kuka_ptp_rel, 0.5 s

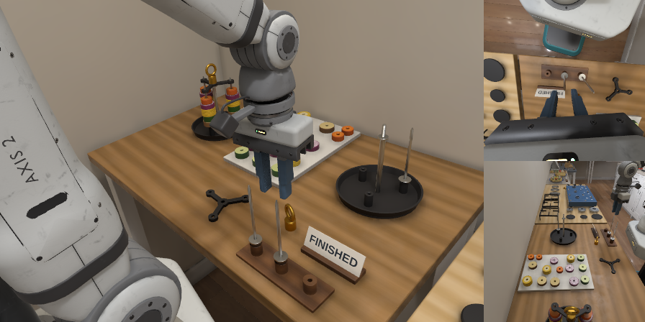R joints -15 -11 138 0 54 -5, 327 71 1056, 0 0 -100, -35 94 0, 26. Torso joints 500. Base. Camera 72 -319 1393, 39 76 -52, 85 -52 -11

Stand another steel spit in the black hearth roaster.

PTP_REL {A1 -0.03, A2 6.34, A3 5.25, A4 -0.05, A5 -11.58, A6 0.10}
